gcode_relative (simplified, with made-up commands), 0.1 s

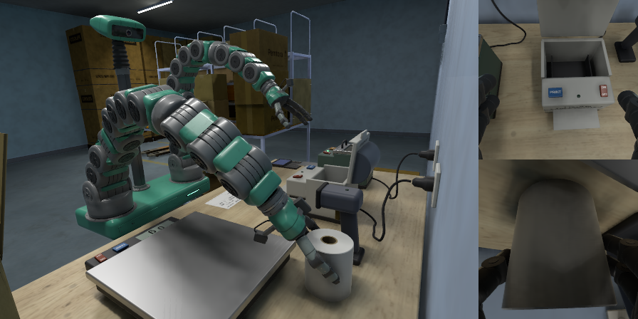R 891 -279 63, 58 28 -77, -44 90 0, 83, tips 0 -51 146, 12 49 147, -12 49 147. L 679 128 276, 69 -10 -72, -14 -99 0, 122, tips 0 70 145, 12 -69 147, -12 -69 147. Camera 1009 -758 398, -53 81 -25, 85 53 -5

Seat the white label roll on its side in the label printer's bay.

T1 G91 G1 X0.0 Y0.1 Z0.5 A0.0 B0.0 C0.0 S66.1
T1 M100 (thumb) 0.0 2.8 -0.9
T1 M100 (index) 0.0 -2.3 -0.5
T1 M100 (middle) 0.0 -2.3 -0.5
T2 G91 G1 X0.0 Y0.1 Z0.0 A0.0 B0.0 C0.0 S121.8
